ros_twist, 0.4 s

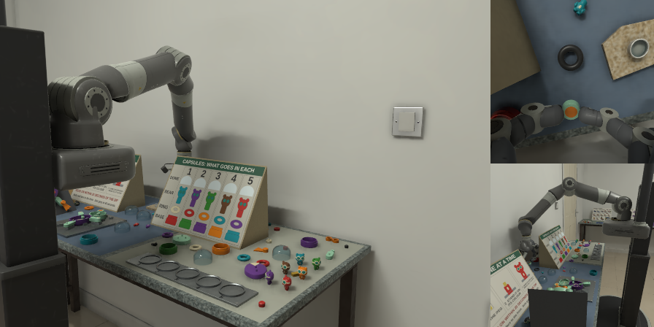R 639 329 45, 0 0 -100, 23 97 0, 17, tips 0 -23 158, 30 116 164, 0 18 161, -30 116 164. Base. Camera -376 -929 441, 73 67 -15, 67 -74 1

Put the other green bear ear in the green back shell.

twist: {linear: {x: -0.001, y: 0.003, z: 0.114}, angular: {x: 0.00, y: 0.00, z: 0.00}}
gripper: {position: 0.002}
thumb: {thumb_x: 0.000, thumb_y: 0.000, thumb_z: 0.000}
index: {index_x: 0.000, index_y: 0.000, index_z: 0.000}
middle: {middle_x: 0.000, middle_y: 0.000, middle_z: 0.000}
ring: {ring_x: 0.000, ring_y: 0.000, ring_z: 0.000}
cmd_vel: {linear: {x: 0.000, y: 0.000}, angular: {z: 0.000}}
